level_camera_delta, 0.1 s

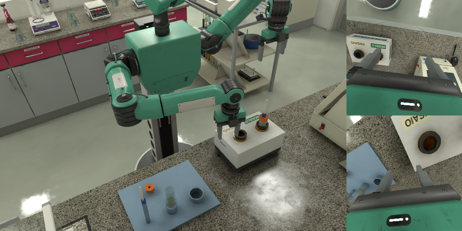R 166 782 804, 0 100 0, 98 0 21, 58. L 394 612 1122, 0 100 0, 90 0 43, 110. Base. Camera 981, -4 64 77, 100 7 0

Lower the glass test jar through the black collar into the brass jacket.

R462496466500500500500 L501500500 B500500500
